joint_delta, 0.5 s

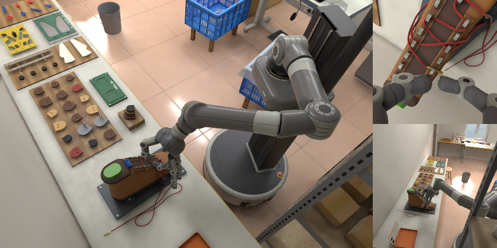R joints -83 83 -85 107 -50 -63 20, 692 298 191, 62 15 -77, -65 64 -40, 7, tips 0 -16 157, 30 124 157, 0 14 160, -30 124 157. Torso joints 866. Base. Camera 701 771 1128, -16 -55 -82, -98 21 5

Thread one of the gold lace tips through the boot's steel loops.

R497594427459493412159501t500500500i500500500m500500500r500500500 B500500500
